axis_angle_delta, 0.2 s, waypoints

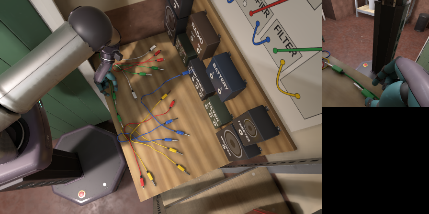R 361 158 38, 12 -52 -85, -97 -22 -1, 15, tips 15 26 124, 15 67 126, 7 44 75, -10 40 66, -21 39 59. Base. Camera 404 -233 892, 15 27 -95, 92 -38 4

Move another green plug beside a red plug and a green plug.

position: 0.1 -0.7 -1.9; rotation: 0.73 -0.56 0.39 0.1; thumb: 0.0 0.0 0.0; index: 0.0 0.0 0.0; middle: 0.0 0.0 0.0; ring: 0.0 0.0 0.0; little: 0.0 0.0 0.0
